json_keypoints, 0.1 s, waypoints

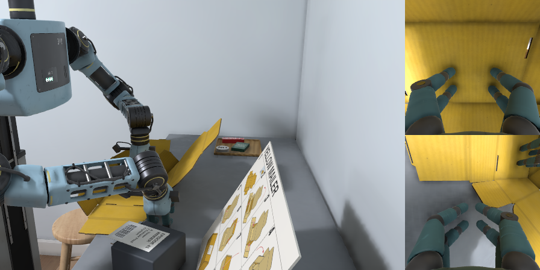R 423 -117 34, 3 60 -80, 4 80 60, 11, tips 18 -14 131, 19 12 130, -19 15 131, -19 -15 131. L 312 129 17, 0 0 -100, 5 100 0, 60, tips 19 38 131, 19 -37 131, -19 -38 131, -19 38 131. Base. Camera 563 -949 501, -4 96 -28, 100 5 0
{"right": {"points": [419.3, -189.2, 130.0, 422.2, -129.4, 24.9, 423.4, -104.9, 43.4], "thumb": [18.5, -14.5, 130.7], "index": [18.6, 12.5, 130.4], "middle": [-18.6, 14.9, 131.2], "ring": [-18.6, -15.0, 130.9]}, "left": {"points": [311.9, 129.3, 137.2, 314.3, 169.0, 17.2, 310.2, 89.5, 17.2], "thumb": [18.6, 38.3, 131.2], "index": [18.6, -37.5, 131.1], "middle": [-18.6, -37.7, 131.2], "ring": [-18.6, 37.9, 131.1]}, "base": [0.0, 0.0, 0.000]}

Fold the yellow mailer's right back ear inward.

{"right": {"points": [410.6, -183.0, 112.7, 414.3, -108.3, 17.5, 415.4, -85.4, 41.2], "thumb": [18.5, -14.7, 130.8], "index": [18.6, 15.0, 131.3], "middle": [-18.6, 14.7, 130.7], "ring": [-18.6, -14.7, 131.0]}, "left": {"points": [311.4, 130.2, 130.4, 313.7, 169.7, 10.3, 309.5, 90.2, 10.5], "index": [18.6, -39.4, 131.6], "middle": [-18.6, -39.1, 131.5], "ring": [-18.6, 37.6, 131.2]}, "base": [0.4, 0.4, 0.001]}
